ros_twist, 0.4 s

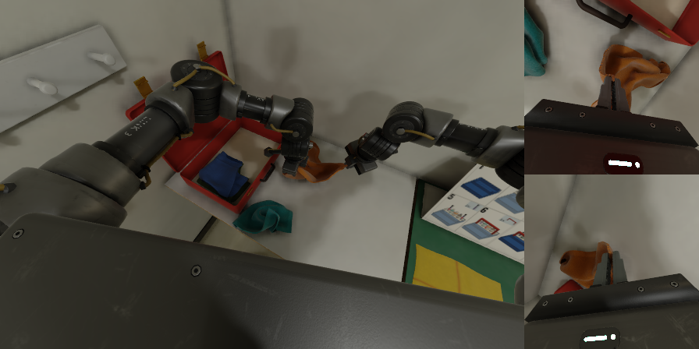R 571 -255 935, 33 -1 -94, -82 -49 -28, 6. L 523 -41 936, 30 -9 -95, 93 -20 31, 4. Base. Head 10 58. Camera 118 11 1504, 52 9 -85, 17 -98 0

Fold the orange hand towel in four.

right_twist: {linear: {x: -0.077, y: -0.059, z: 0.092}, angular: {x: 0.18, y: -0.23, z: -0.55}}
right_gripper: {position: 0.008}
left_twist: {linear: {x: -0.014, y: -0.029, z: 0.089}, angular: {x: -0.06, y: -0.23, z: 0.10}}
left_gripper: {position: 0.002}
cmd_vel: {linear: {x: 0.000, y: 0.000}, angular: {z: 0.000}}
head: {pan: 0.00, tilt: 0.00}
